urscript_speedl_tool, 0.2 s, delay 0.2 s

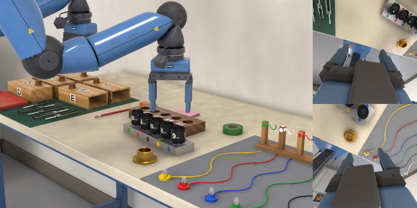R 35 374 1257, 0 100 -1, 99 0 -12, 77. L -218 315 1487, 0 100 0, 76 0 -65, 94. Camera 533, 0 28 96, 100 0 0

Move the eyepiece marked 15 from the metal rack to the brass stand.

speedl(in_tool([0.211, 0.018, 0.065, 0.02, -0.04, -1.01]), a=5) # right
rq_move(92) # right
speedl(in_tool([0.000, 0.000, 0.000, 0.00, 0.00, 0.00]), a=5) # left
rq_move(0) # left
